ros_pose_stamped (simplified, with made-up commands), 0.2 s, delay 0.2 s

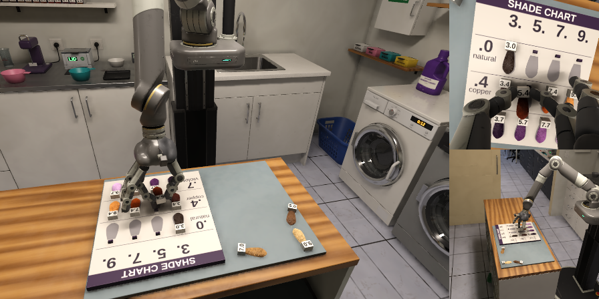R 598 -217 83, 22 -2 -97, 12 -99 5, 21, tips 0 -25 176, 30 96 176, 0 19 178, -30 96 176. Base. Camera 1218 -208 617, -81 24 -53, 26 97 4
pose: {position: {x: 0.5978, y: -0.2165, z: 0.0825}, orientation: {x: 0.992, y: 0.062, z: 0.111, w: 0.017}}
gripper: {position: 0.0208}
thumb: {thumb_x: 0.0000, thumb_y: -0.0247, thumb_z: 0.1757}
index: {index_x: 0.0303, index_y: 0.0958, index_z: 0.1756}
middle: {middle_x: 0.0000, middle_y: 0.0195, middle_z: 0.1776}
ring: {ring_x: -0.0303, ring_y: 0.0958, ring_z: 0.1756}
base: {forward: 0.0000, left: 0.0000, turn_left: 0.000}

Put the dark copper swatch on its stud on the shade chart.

pose: {position: {x: 0.6040, y: -0.2303, z: 0.0714}, orientation: {x: 0.994, y: -0.003, z: 0.109, w: 0.029}}
gripper: {position: 0.0060}
thumb: {thumb_x: 0.0000, thumb_y: -0.0165, thumb_z: 0.1728}
index: {index_x: 0.0303, index_y: 0.0954, index_z: 0.1758}
middle: {middle_x: 0.0000, middle_y: 0.0062, middle_z: 0.1728}
ring: {ring_x: -0.0303, ring_y: 0.0954, ring_z: 0.1758}
